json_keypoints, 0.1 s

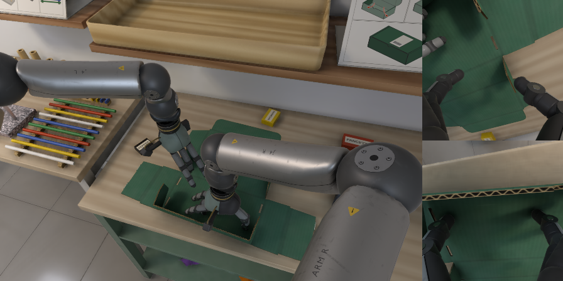R 479 -83 19, 1 1 -100, 3 100 1, 108, tips 0 -64 145, 23 102 129, 0 62 147, -23 102 129. L 577 87 106, 5 -2 -100, 53 85 1, 67, tips 0 37 135, 23 -103 129, 0 -48 147, -23 -103 129. Base. Camera 142 -216 763, 61 27 -75, 35 -94 -6
{"right": {"points": [478.0, -83.9, 139.1, 477.2, -147.3, 18.7, 481.5, -19.3, 19.4], "thumb": [0.0, -63.9, 144.8], "index": [23.0, 102.4, 128.9], "middle": [0.0, 61.8, 146.6], "ring": [-23.0, 102.4, 128.9]}, "left": {"points": [571.3, 89.3, 226.1, 600.7, 123.6, 106.7, 554.1, 49.5, 106.0], "thumb": [0.0, 37.5, 134.5], "index": [23.0, -102.8, 128.8], "middle": [0.0, -47.7, 146.6], "ring": [-23.0, -102.8, 128.9]}, "base": [0.0, 0.0, 0.000]}

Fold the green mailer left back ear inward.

{"right": {"points": [478.3, -79.6, 120.3, 476.6, -148.9, 3.3, 481.3, -21.2, -2.4], "thumb": [0.0, -60.4, 145.3], "middle": [0.0, 64.5, 148.4], "ring": [-23.0, 102.5, 128.9]}, "left": {"points": [597.6, 94.5, 220.3, 619.4, 133.5, 100.7, 590.8, 51.1, 100.4], "thumb": [0.0, 36.8, 133.2], "index": [23.0, -102.4, 128.7], "middle": [0.0, -47.4, 146.4], "ring": [-23.0, -102.4, 128.7]}, "base": [-0.1, 0.0, 0.000]}
